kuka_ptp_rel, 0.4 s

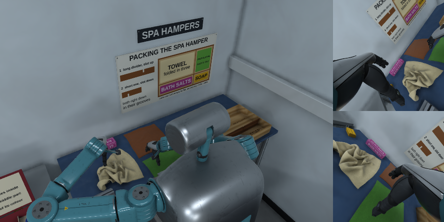R joints 53 19 -70 115 15 -98 71, 448 -27 159, 6 0 -100, 100 5 6, 96, tips 16 -12 123, 21 106 124, 4 107 125. L joints 89 71 -76 131 62 -63 46, 456 234 322, 16 -6 -98, -93 33 -17, 96, tips 15 12 123, 21 -106 124, 5 -106 126. Torso joints 381. Base. Camera -389 442 1200, 67 -44 -60, -54 -84 2

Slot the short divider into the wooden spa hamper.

R: PTP_REL {A1 0.01, A2 0.00, A3 0.02, A4 -0.09, A5 0.03, A6 0.07, A7 -0.03}
L: PTP_REL {A1 -0.01, A2 -0.06, A3 -0.02, A4 -0.10, A5 0.00, A6 0.02, A7 -0.04}
SET_base({forward -39.1, left 100.6, turn_left 4.49})
